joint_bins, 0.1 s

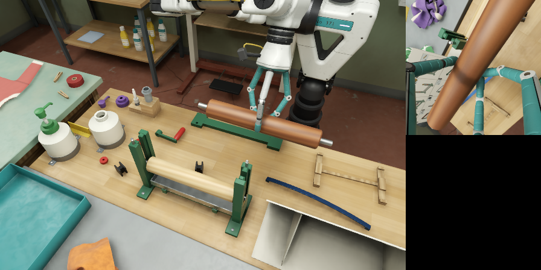R joints 116 42 -83 116 -90 94 69, 504 -81 303, 41 3 -91, -91 -7 -42, 37, tips 0 -36 199, 6 19 195, -6 19 195. Torso joints 289. Base. Camera 1010 39 830, -57 -34 -75, -46 89 -5

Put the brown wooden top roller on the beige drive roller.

125 135 128 121 126 126 114 32 128 128 128 128 128 128 128 128 128 129 128 128 128
